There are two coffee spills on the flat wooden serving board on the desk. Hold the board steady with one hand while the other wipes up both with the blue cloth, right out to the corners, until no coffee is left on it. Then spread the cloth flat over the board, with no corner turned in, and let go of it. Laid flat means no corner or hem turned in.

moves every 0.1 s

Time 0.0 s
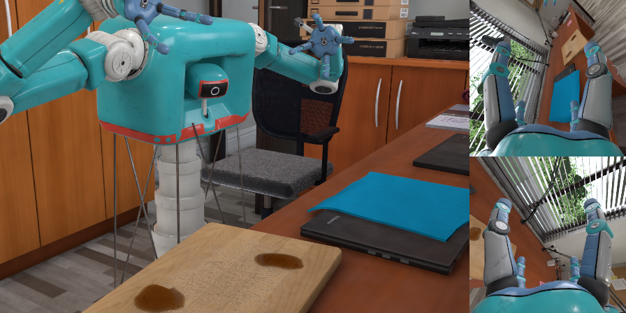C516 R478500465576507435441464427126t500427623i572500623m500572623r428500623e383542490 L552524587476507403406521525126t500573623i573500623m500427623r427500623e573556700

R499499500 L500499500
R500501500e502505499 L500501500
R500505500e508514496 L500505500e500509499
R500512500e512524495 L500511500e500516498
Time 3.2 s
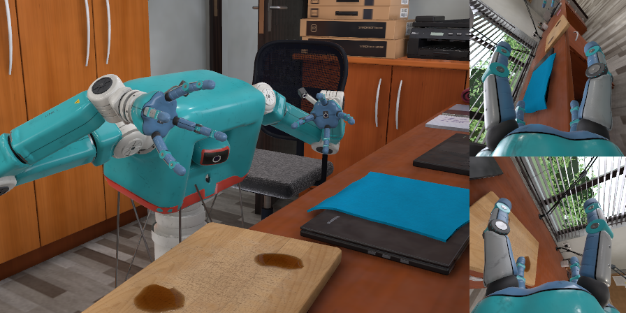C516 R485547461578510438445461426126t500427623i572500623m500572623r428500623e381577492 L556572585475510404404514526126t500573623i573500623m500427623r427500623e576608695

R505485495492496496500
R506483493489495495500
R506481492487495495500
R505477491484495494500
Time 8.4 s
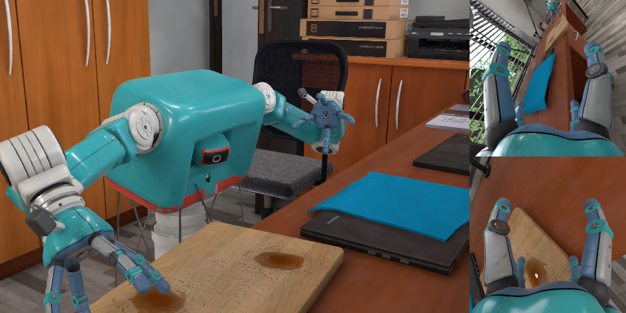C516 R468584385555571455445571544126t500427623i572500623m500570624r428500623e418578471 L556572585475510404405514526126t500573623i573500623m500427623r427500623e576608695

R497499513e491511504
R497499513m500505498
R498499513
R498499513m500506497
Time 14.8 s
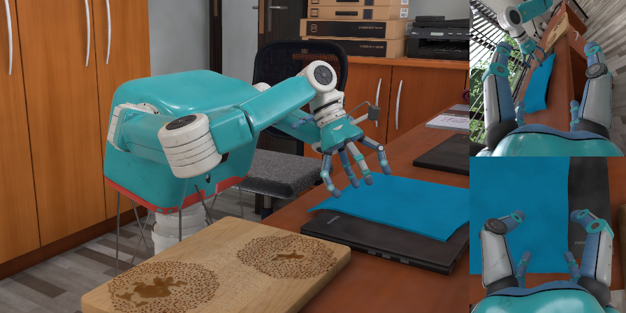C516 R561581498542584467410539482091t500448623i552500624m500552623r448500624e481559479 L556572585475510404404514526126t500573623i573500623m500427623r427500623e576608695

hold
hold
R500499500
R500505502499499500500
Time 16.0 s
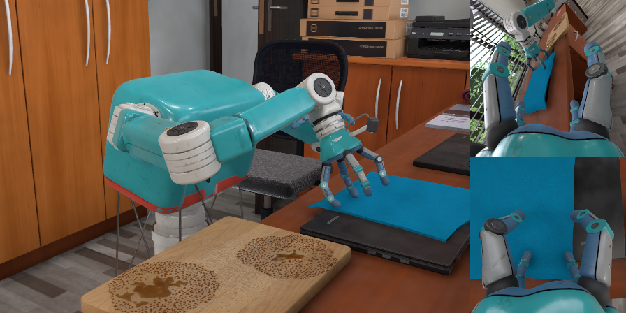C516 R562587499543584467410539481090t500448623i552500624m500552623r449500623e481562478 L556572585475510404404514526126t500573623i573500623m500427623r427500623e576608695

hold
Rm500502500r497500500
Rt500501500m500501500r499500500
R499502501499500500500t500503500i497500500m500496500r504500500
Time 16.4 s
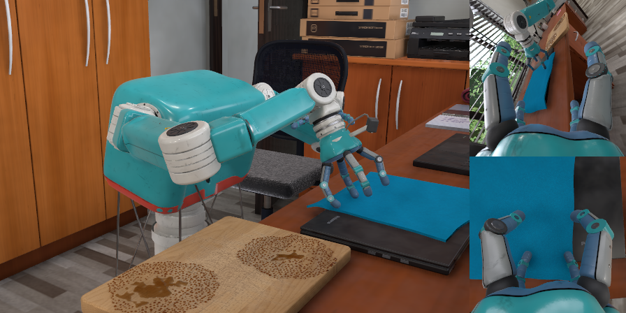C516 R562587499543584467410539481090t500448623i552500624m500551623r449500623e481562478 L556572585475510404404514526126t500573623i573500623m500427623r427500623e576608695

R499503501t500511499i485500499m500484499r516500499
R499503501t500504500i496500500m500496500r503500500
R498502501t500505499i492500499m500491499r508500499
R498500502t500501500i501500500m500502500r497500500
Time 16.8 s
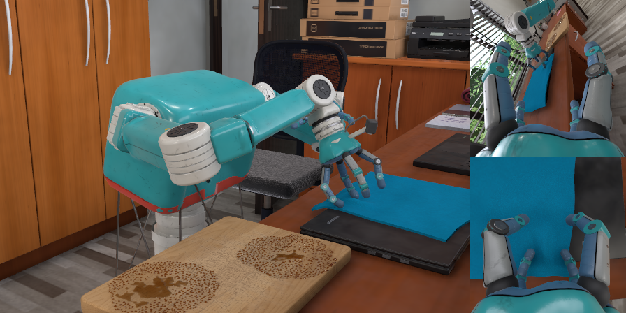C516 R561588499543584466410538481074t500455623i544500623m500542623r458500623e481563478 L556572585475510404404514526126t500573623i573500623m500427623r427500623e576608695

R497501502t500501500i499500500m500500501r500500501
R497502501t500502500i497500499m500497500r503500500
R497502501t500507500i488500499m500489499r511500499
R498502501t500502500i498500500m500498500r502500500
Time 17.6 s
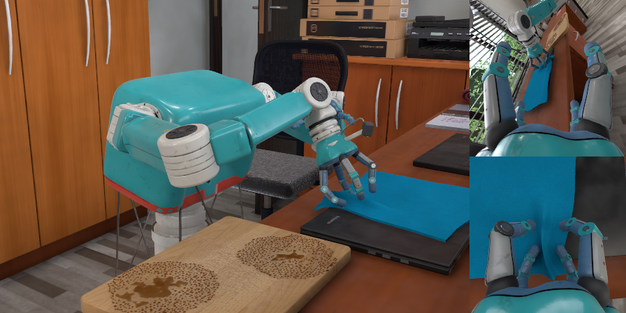C516 R560590501543584466410538481047t500467622i530500622m500528621r473500621e480563478 L556572585475510404404514526126t500573623i573500623m500427623r427500623e576608695

R498502501t500499501i501500501m500503502r497500502
R498501501t500498502i503500502m500504503r496500503
R498500502t500495503i507500504m500508504
R498502502t500501500i499500500m500500501r500500501
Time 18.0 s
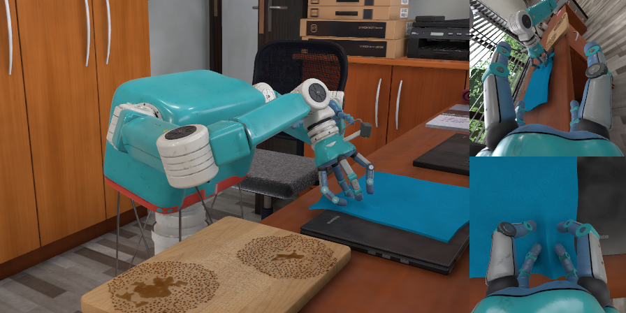C516 R559590501543584466410539481043t500468623i528500623m500525622r476500622e480564478 L556572585475510404405514526126t500573623i573500623m500427623r427500623e576608695

R498504501t500510497i486500495m500489496r511500496
R497503502t500505500i497500500m500501501r498500501
Rt500503501i500500501m500503502r496500502
R498501501t500502501i502500502m500504503r495500503
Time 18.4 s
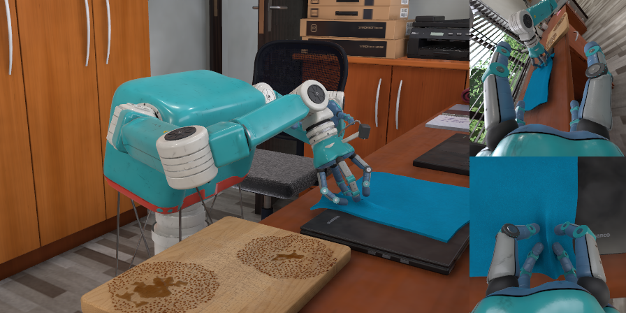C516 R559591501543584466410539481032t500474623i523500622m500519620r481500620e479564478 L556572585475510404404514526126t500573623i573500623m500427623r427500623e576608695

R497502502t500501500i499500500m500502502r498500502
Rt500511495i484500493m500488495r512500495
R498503501t500503500i498500500m500501502r499500502
R498502501t500502501i499500502m500501503r499500503
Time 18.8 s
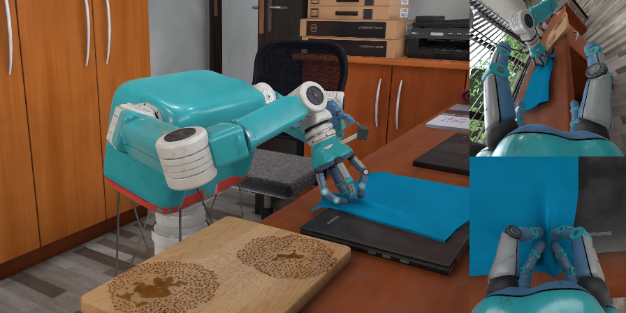C516 R558592502543584466410539481020t500480621i516500620m500514620r486500620e479565477 L556572585475510404404514526126t500573623i573500623m500427623r427500623e576608695

R498500502t500500503i503500504m500503504r497500504
R498502502t500503501i499500502m500501503r499500503
R497503502t500504500i496500500m500500502r500500502
Rt500505500i495500500m500499502r501500502
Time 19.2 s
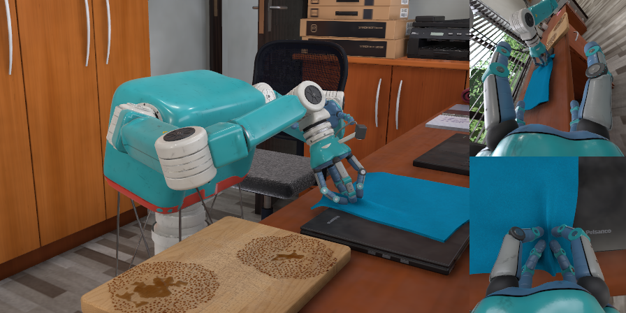C516 R557592503543583466410539481016t500483623i516500623m500512622r488500621e479565477 L556572585475510404405514526126t500573623i573500623m500427623r427500623e576608695

R498503501t500505500i495500500m500498502r501500502
R498502501t500505500i495500500m500498501r502500501
Rt500505500i494500500m500497501r503500501
Rt500504498i493500497m500494498r505500498
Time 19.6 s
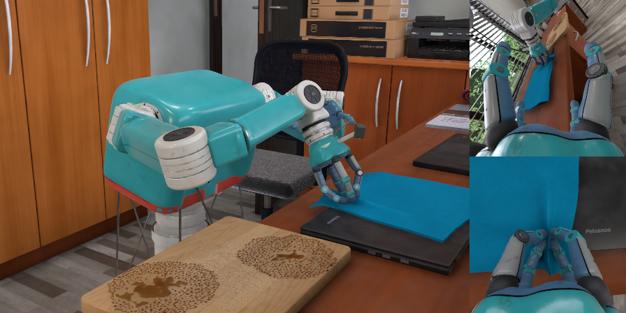C516 R557591503543583466410539481009t500489623i512500624m500511623r489500623e479564477 L556572585475510404404514526126t500573623i573500623m500427623r427500623e576608695

R499502500t500512493i480500488m500481489r518500489
Rt500520487i469500477m500470478r530500478
Rt500522485i467500474m500467474r532500475
R499501500t500528477i460500460m500460461r539500461
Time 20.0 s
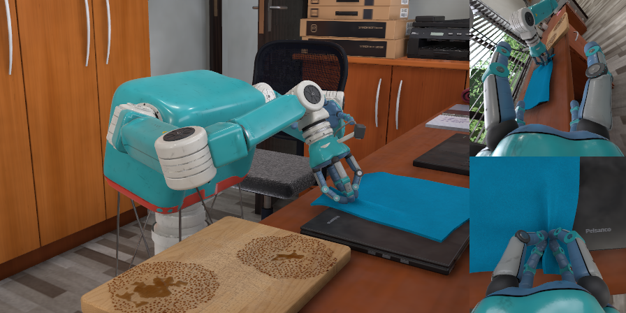C516 R557592503543584466410539481005t500490622i510500623m500509622r491500622e479564477 L556572585475510404404514526126t500573623i573500623m500427623r427500623e576608695

Rt500530475i459500457m500460458r540500458
Rt500530474i459500456m500460457r540500457
hold
hold
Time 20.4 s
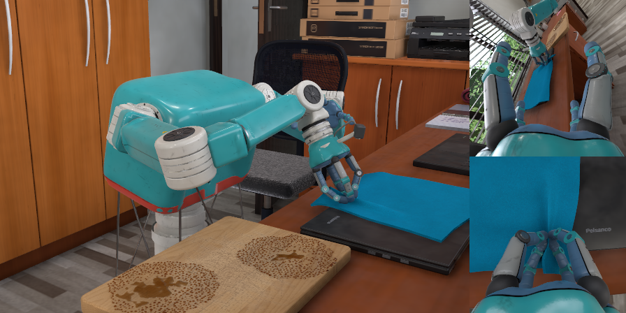C516 R557592503543584466410539481004t500491622i510500623m500509622r491500622e479564477 L556572585475510404404514526126t500573623i573500623m500427623r427500623e576608695

R501495499
R502488499500501499500
R504474500499501498500
R506461501498501498500
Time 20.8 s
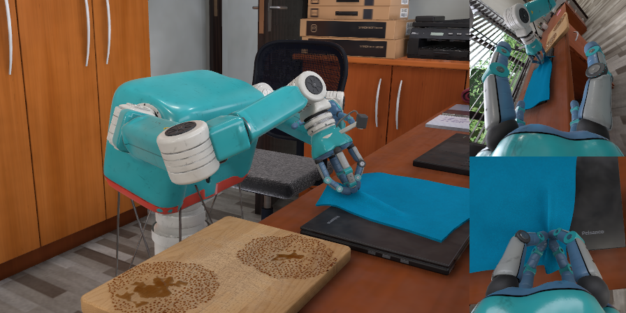C516 R558584503544583465410540481004t500492621i510500623m500509622r492500622e480562478 L556572585475510404404514526126t500573623i573500623m500427623r427500623e576608695

R507450502497501497500
R506445501497501497500e506462510
R502443501497501497500e501458509
R498442500497502496500e494457509
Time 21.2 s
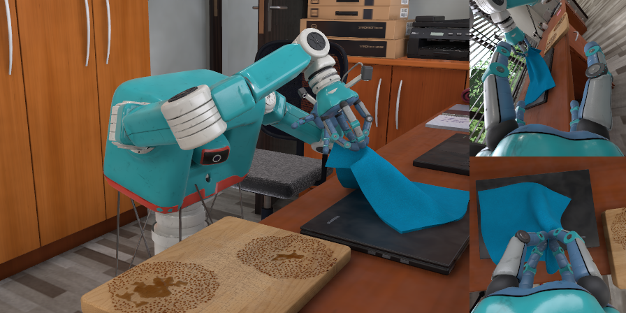C516 R561561503547579460412543481004t500492621i509500623m500509622r492500622e482547482 L556572585475510404405515526126t500573623i573500623m500427623r427500623e576608695

R494443499497502496500e490456510
R491443498497502497500e488461510
R488443499497501497500e487463511
R485444498497501497500e485466511 L499499500
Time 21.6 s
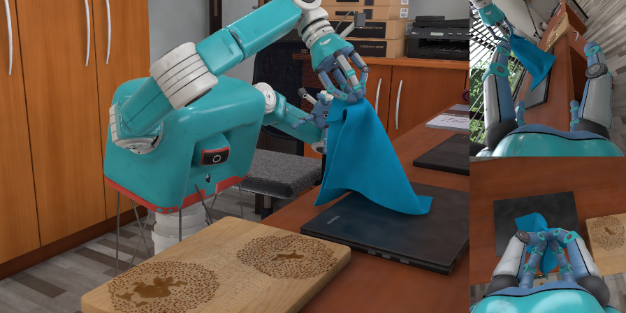C516 R557537502550575456413546481004t500492621i509500623m500509622r492500622e478530486 L556572585475510404405514526126t500573623i573500623m500427623r427500623e576608695

R482445495497501496500e481466511 L496499496500501501500
R480448491497502496500e479471509 L492498489501502503500
R476452484497502496500 L486497478503503506500
R471458477496502497500 L481498469504504509500
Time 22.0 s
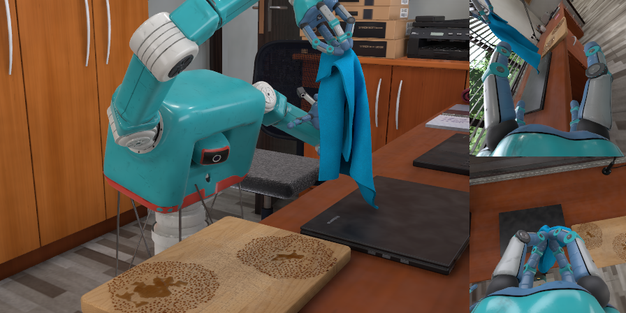C516 R548516496552570451416550481003t500492621i509500623m500509622r492500622e469518490 L552572578471510405405507530126t500573623i573500623m500427623r427500623e579608688

R468466469496502497500 L476497460505505512500
R466474464497501497500 L472496455505505513500
R465483460497501497500 L470496453505506513500
R465490457497502497500 L470497454505506513500
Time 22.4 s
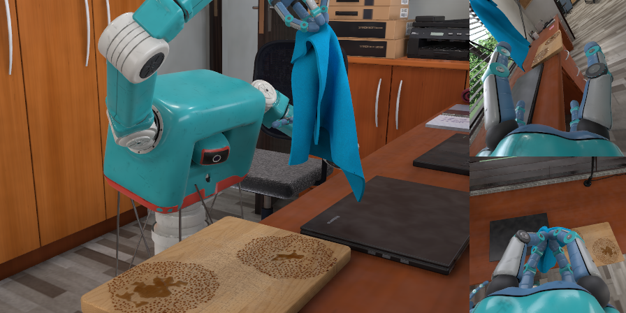C516 R534507479554565447417553480003t500492621i509500623m500509622r492500622e456518485 L540571558461510408408486537126t500573623i573500623m500427623r427500623e582611662

R466495456497502496500 L470496454506506514500
R466498456497502496500t500528475 L470496453506506514500
R466500455496502497500 L470497454505506513500
R466501456496502497500 L469499455505506513500
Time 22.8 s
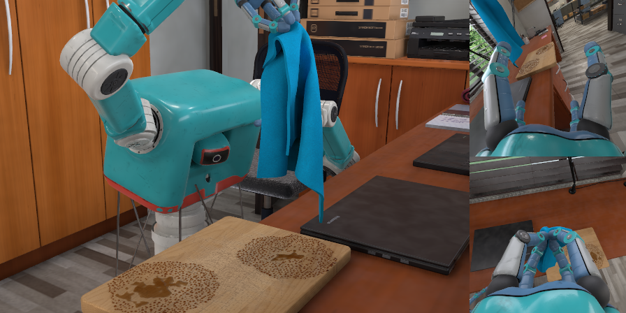C516 R520506459556560442420556480003t500492621i509500623m500509622r492500622e441524479 L527570537451508413417465543126t500573623i573500623m500427623r427500623e577611638

R466500456497502497500 L468501456505506514500
R466500455497502497500 L466502457505506514500
R467500455497501497500 L465504459505505513500
R466500456497501496500 L463506460505505513500
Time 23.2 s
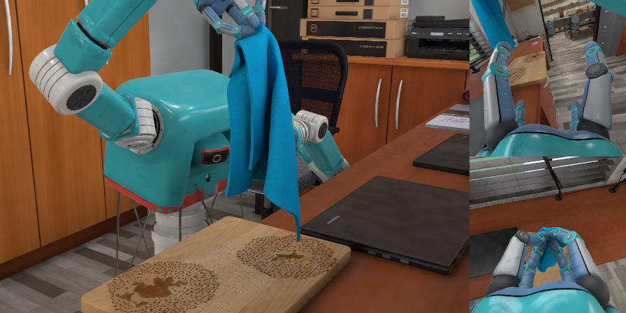C516 R506507439557555439422559479003t500492621i509500623m500509622r492500622e428530477 L513572518442503418430445547126t500573623i573500623m500427623r427500623e566611619

R467500458497502496500 L464508464505505513500
R470500461497502497500 L467509470504505512500e469503475
R474500466497502498500 L473507476503504509500e473502481
R477500471497501498500 L478505481503503507500
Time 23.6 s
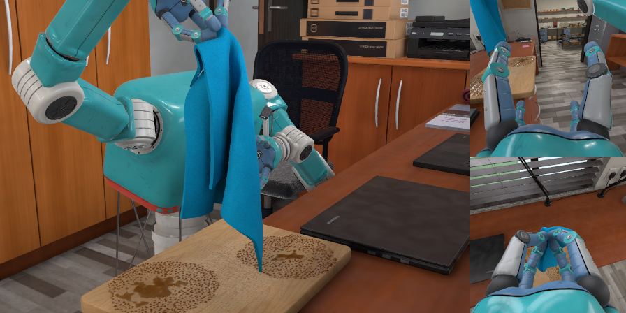C516 R495507422558550436424561478003t500492621i509500622m500508622r492500622e420534477 L500576506437498423444432548126t500573623i573500623m500427623r427500623e554611608

R482499477498501498500 L485503487502502505500
R486499483499501498500 L491502492501501503500
R491499489
R493499494499501499500
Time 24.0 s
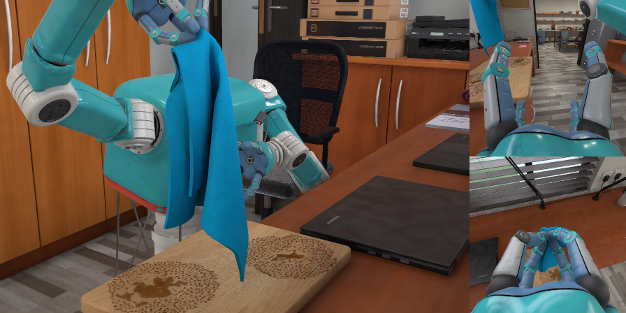C516 R490508415559548434425562478003t500492621i509500622m500508622r492500622e418535478 L496577502435497424447429548126t500573623i573500623m500427623r427500623e549610605

R497498497
hold
hold
hold
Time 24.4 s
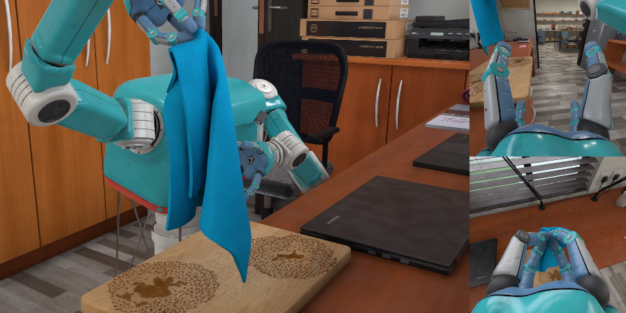C516 R490508415558547434425562478003t500492621i509500622m500508622r492500622e417536478 L497577502436497424447430548126t500573623i573500623m500427623r427500623e550610605

hold
hold
hold
L499497501
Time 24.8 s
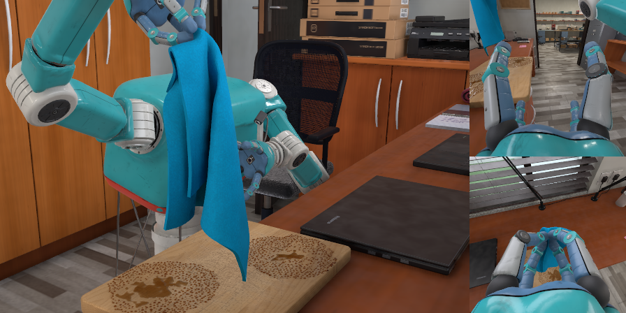C516 R490508415558547434425562478003t500492621i509500622m500508622r492500622e417536478 L497577502436497424447429548126t500573623i573500623m500427623r427500623e550611605

hold
hold
hold
hold
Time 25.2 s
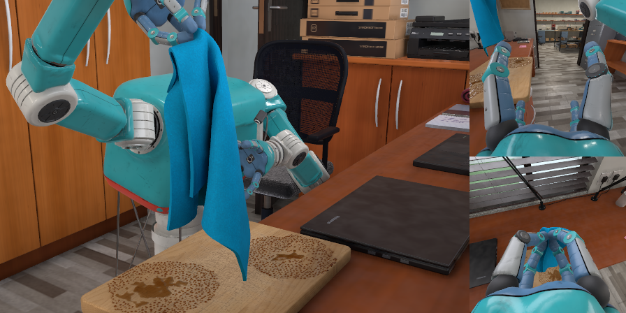C516 R490508415558547434425562478003t500492621i509500622m500508622r492500622e418536478 L496577503436497424447430548126t500573623i573500623m500427623r427500623e550610605

L499499500e504497500
Le517487501
Le528475501
R499498501 L499499501e530469501
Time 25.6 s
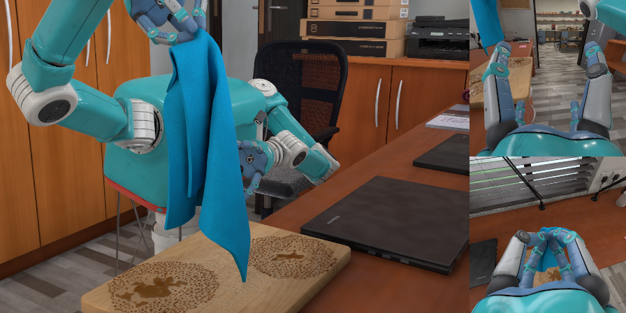C516 R490508415558547434425562478003t500492621i509500622m500508622r492500622e418536478 L496577502436497424447430548126t500573623i573500623m500427623r427500623e556605605

Le526466500
Le522466499
L500499501e517468499
Le512473499
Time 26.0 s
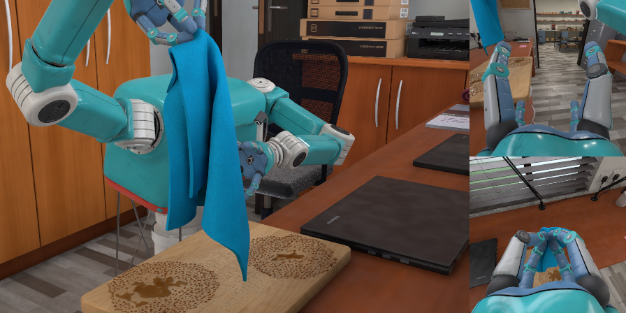C516 R490508415558547434425562478003t500492621i509500622m500508622r492500622e417536478 L497577502436496424447430548126t500573623i573500623m500427623r427500623e566590605

Le507479499
Le504486499
L500499500e503490499
Le502493499
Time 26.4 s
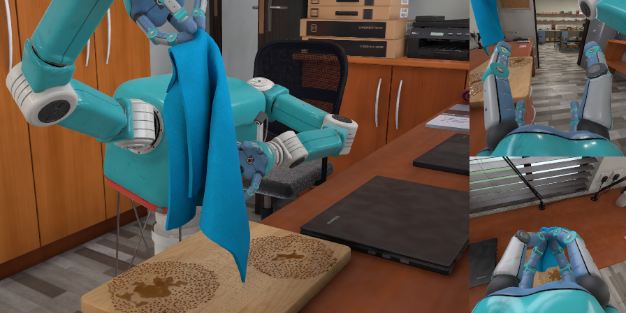C516 R490508415558547434425562478003t500492621i509500622m500508622r492500622e417536478 L497577502436496424447430548126t500573623i573500623m500427623r427500623e568583605

hold
hold
hold
hold
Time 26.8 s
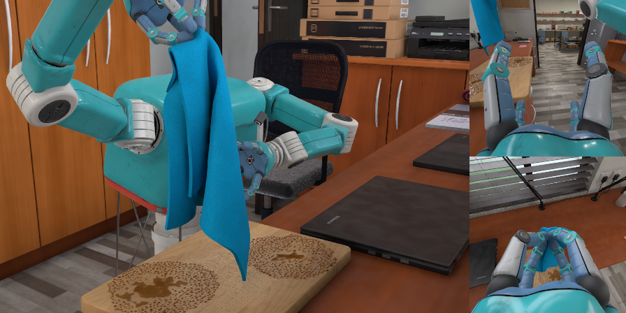C516 R490508415558547434425562478003t500492621i509500622m500508622r492500622e418536478 L497577502436496424447430548126t500573623i573500623m500427623r427500623e568582605

hold
L495499493501499500500
L490499484
L485501477501499500500
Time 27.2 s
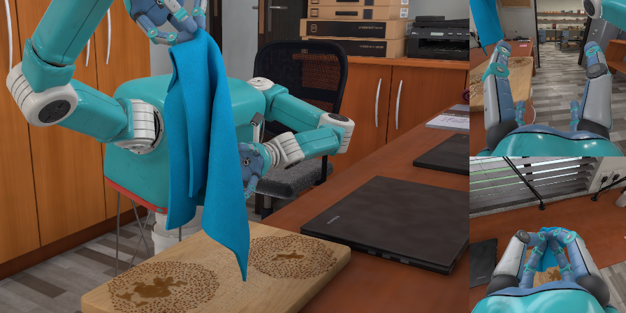C516 R489508415558547434425562478003t500492621i509500622m500508622r492500622e418536478 L494577498436497423447429547126t500573623i573500623m500427623r427500623e565582602

L485503475501498499500
L488504481501498499500
R499498501500499500500 L492503489
L496502496500499500500
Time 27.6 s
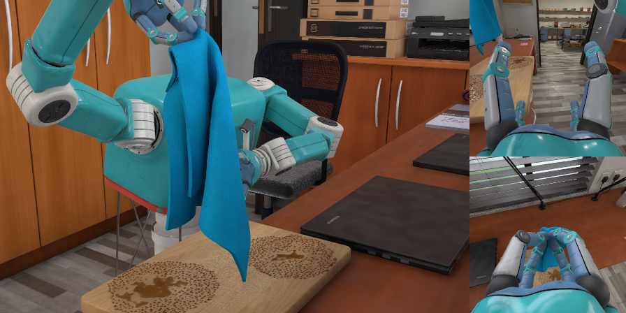C516 R490508415559547434425562478003t500492621i509500622m500508622r492500622e418536478 L490579491437498422446429545126t500573623i573500623m500427623r427500623e557583596

hold
hold
hold
L499498500
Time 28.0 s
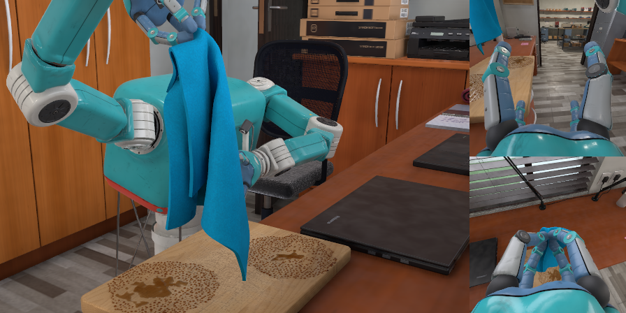C516 R490508415559547434425562478003t500492621i509500622m500508622r492500622e418536478 L490579490438498422445429544126t500573623i573500623m500427623r427500623e556583596

hold
L499501500
L499505500
L500505501
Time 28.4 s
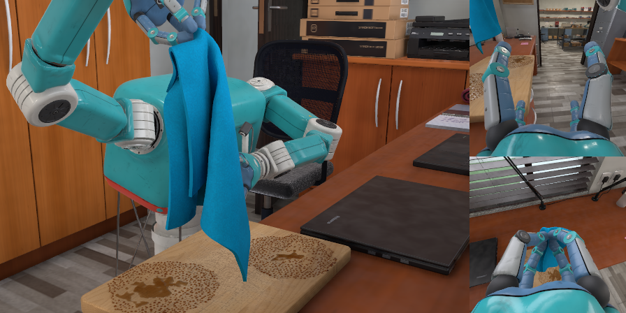C516 R490508415559547434425562478003t500492621i509500622m500508622r492500622e418536478 L490581490438498422445429545126t500573623i573500623m500428624r427500623e556584596

L500504501
hold
Lm500496499
L498502500m500495498
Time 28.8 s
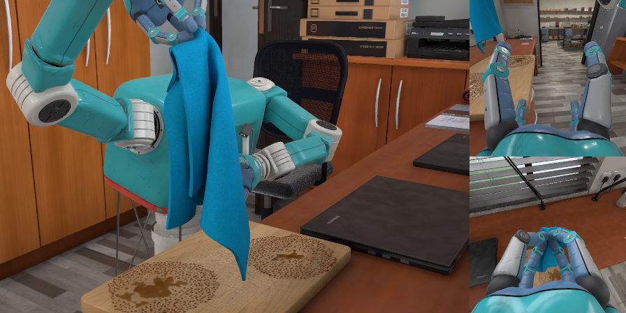C516 R490508415559547434425562478003t500492621i509500622m500508622r492500622e418536478 L490581490438498421445430545126t500573623i573500623m500431625r427500623e556585596

Lm500494498
Lm500494497
Lm500493497
R499499500 Lm500492496
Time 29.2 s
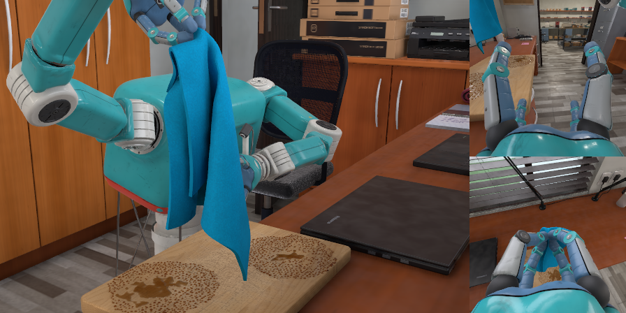C516 R490508415559547434425562478003t500492621i509500622m500508622r492500622e418536478 L490581490438498421445430545126t500573623i573500623m500431625r427500623e556585596

R495505500501500500500 Lm500491496
R489515500502499501500 L498502501m500490496
R481527500502498503500 Lm500490496
R475538500503498504500 Lm500489495
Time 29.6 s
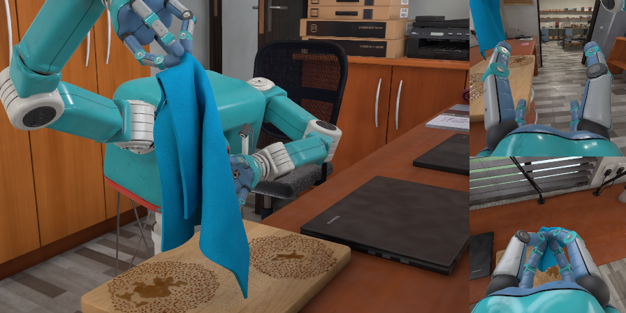C516 R485515415559550436424561478003t500492621i509500622m500508622r492500622e411538479 L490581490438498421445430545126t500573623i573500623m500430624r427500623e556586596

R472543500504497504500
R471544500505497504500 L499503500m500489495
R471544500505497504500e469510518 Lm500489495
R472545500504497504500 Lm500488495
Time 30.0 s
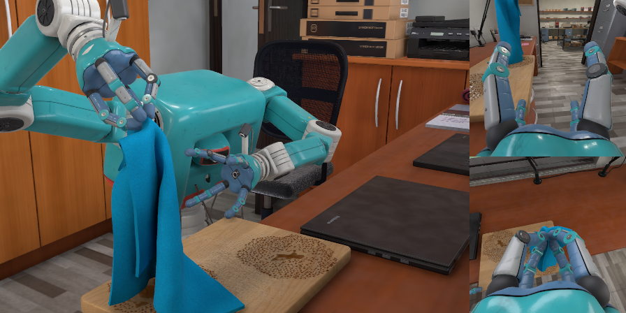C516 R472537415558558443421557478003t500492621i509500622m500509622r492500622e396542486 L490581490438498421445430545126t500573623i573500623m500430624r427500623e555586596

R475546500504496504500 Lm500488494
R478548500505497505500 Lm500488494
R487549501505497505500 Lm500487494
R497550502504497505500 Lm500487494
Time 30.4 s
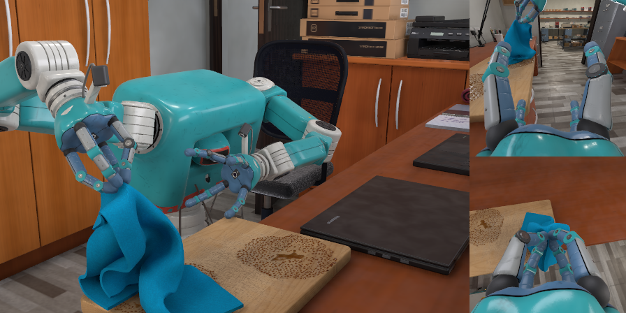C516 R465559415556566449418553478003t500492621i509500622m500509622r492500622e388544493 L489581490438498421445430545126t500573623i573500623m500429624r427500623e555586596

R510549503504497504500 Lm500486493
R520547504505497504500e507502492
R524542504505497504500 L500503500
R524535503504497504500 Lm500486493
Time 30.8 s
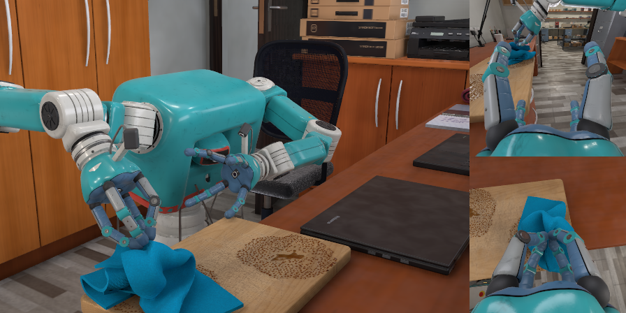C516 R473578417554572456416549478003t500492621i509500622m500508622r492500622e390544490 L489581490438498422445430546126t500573623i573500623m500429624r427500623e555586596

R518526503502498503500
R511517502501499502500 Lm500486493
R505508501
Lm500486493
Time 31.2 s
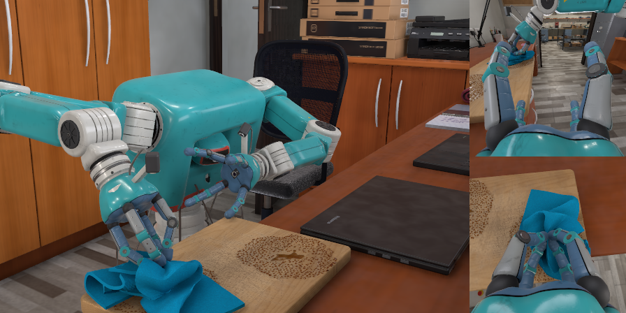C516 R477585418553574458415547477003t500492621i509500622m500508622r492500622e394544488 L489581490438498422445430546126t500573623i573500623m500428623r427500623e555586596

R501501500501500500500r539500458
hold
hold
R497501501
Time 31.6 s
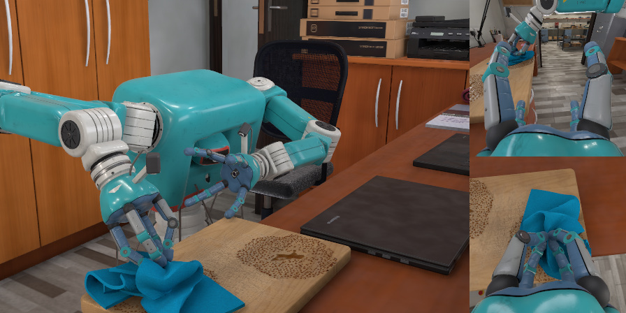C516 R477585418552574458415547477003t500492621i509500622m500508622r492500622e394544487 L489581490438498422445430546126t500573623i573500623m500427623r427500623e555586596

R494502503
R488503504
R481503502
R487503490 L501503500m500486492
